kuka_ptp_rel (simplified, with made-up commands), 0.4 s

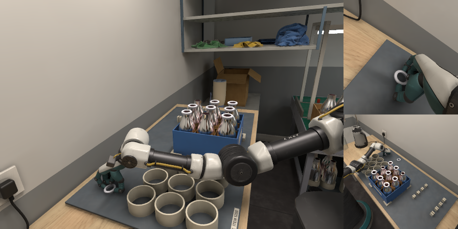R joints 70 -12 39 -12 -67 25, 759 -97 911, 3 15 -99, 98 -20 0, 22, tips 16 22 107, 17 73 107, 6 44 69, -10 41 61, -21 40 56. Torso joints 273. Base. Camera 408 422 1409, 20 -91 -36, -98 -20 -5

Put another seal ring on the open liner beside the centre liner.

PTP_REL {A1 2.51, A2 0.22, A3 2.45, A4 1.04, A5 -4.83, A6 -1.12}
GRIP(21.0)
SET_middle({middle_x 0.0, middle_y 0.0, middle_z 2.1})
SET_ring({ring_x -0.5, ring_y 0.7, ring_z 1.3})
SET_little({little_x 0.3, little_y 0.1, little_z 1.1})
